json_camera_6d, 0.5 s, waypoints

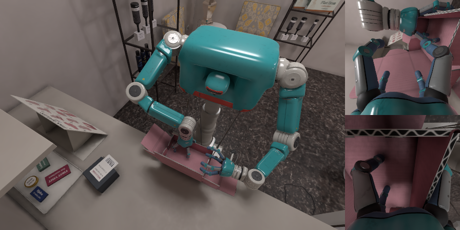R 67 190 912, -2 65 76, 95 -23 22, 96, tips 0 -55 123, 55 0 123, 0 55 123, -53 0 123. L 156 207 745, -89 -32 33, 38 -11 92, 96, tips 0 54 124, 54 0 123, 0 -55 123, -54 0 123. Base. Camera 1696, 1 -62 -79
{"right": {"position": [0.067, 0.190, 0.912], "rotation": [-0.316, -0.724, 0.613, 0.948, -0.230, 0.218], "gripper": 0.096, "thumb": [0.000, -0.055, 0.123], "index": [0.055, 0.000, 0.123], "middle": [0.000, 0.055, 0.123], "ring": [-0.053, 0.000, 0.123]}, "left": {"position": [0.156, 0.207, 0.745], "rotation": [0.256, -0.942, -0.215, 0.375, -0.108, 0.921], "gripper": 0.096, "thumb": [0.000, 0.054, 0.124], "index": [0.054, 0.000, 0.123], "middle": [0.000, -0.055, 0.123], "ring": [-0.054, 0.000, 0.123]}, "base": [0.000, 0.000, 0.000]}

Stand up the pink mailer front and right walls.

{"right": {"position": [0.063, 0.200, 0.925], "rotation": [-0.316, -0.757, 0.571, 0.948, -0.239, 0.209], "gripper": 0.094, "thumb": [0.000, -0.053, 0.123], "index": [0.054, 0.000, 0.122], "middle": [0.000, 0.054, 0.123], "ring": [-0.066, 0.000, 0.123]}, "left": {"position": [0.163, 0.202, 0.759], "rotation": [0.281, -0.948, -0.150, 0.350, -0.044, 0.936], "gripper": 0.096, "thumb": [0.000, 0.054, 0.123], "index": [0.054, 0.000, 0.123], "middle": [0.000, -0.055, 0.123], "ring": [-0.055, 0.000, 0.123]}, "base": [0.000, 0.000, 0.000]}
